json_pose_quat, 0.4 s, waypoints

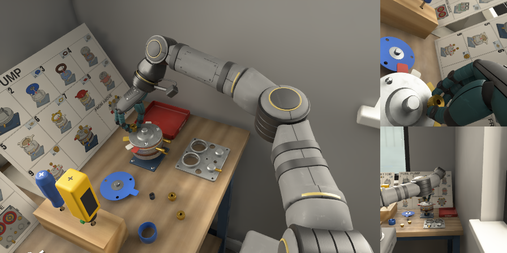R 535 -235 106, 0 0 -100, 66 75 0, 11, tips 14 27 104, 21 51 105, 5 51 104. Base. Camera 143 204 638, 33 -64 -69, -90 -43 -3
{"arm": {"position": [0.535, -0.235, 0.106], "rotation": [0.002, -0.354, -0.935, 0.000], "gripper": 0.011, "thumb": [0.014, 0.027, 0.104], "index": [0.021, 0.051, 0.105], "middle": [0.005, 0.051, 0.104]}, "base": [0.000, 0.000, 0.000]}

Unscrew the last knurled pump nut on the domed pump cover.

{"arm": {"position": [0.534, -0.234, 0.106], "rotation": [0.004, -0.269, -0.963, -0.003], "gripper": 0.000, "thumb": [0.014, 0.043, 0.099], "index": [0.019, 0.043, 0.103], "middle": [0.005, 0.045, 0.102]}}
